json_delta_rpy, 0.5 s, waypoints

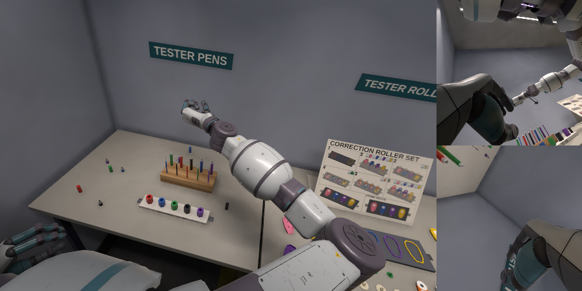R 852 -66 1202, 98 17 11, -17 98 0, 13, tips 21 35 153, 23 81 155, 9 54 93. L 293 177 966, 78 -57 -26, -21 15 -96, 30, tips 22 -33 154, 30 -83 155, 6 -84 154. Base. Camera 74 -304 1598, 79 13 -60, 23 -97 8

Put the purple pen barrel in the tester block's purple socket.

{"right": {"position": {"x": 8.8, "y": -1.1, "z": -72.2}, "rotation": {"roll": 23.4, "pitch": 40.7, "yaw": -7.9}, "thumb": {"thumb_x": 0.0, "thumb_y": -0.3, "thumb_z": 0.1}, "index": {"index_x": -0.4, "index_y": 0.4, "index_z": 0.0}, "middle": {"middle_x": 0.0, "middle_y": -0.1, "middle_z": 0.0}}, "left": {"position": {"x": -0.1, "y": 0.2, "z": 0.0}, "thumb": {"thumb_x": 0.1, "thumb_y": 0.0, "thumb_z": 0.1}, "index": {"index_x": 0.0, "index_y": -0.3, "index_z": -0.3}, "middle": {"middle_x": -0.5, "middle_y": 0.0, "middle_z": 0.0}}, "base": {"forward": -0.1, "left": -0.1, "turn_left": 0.0}}
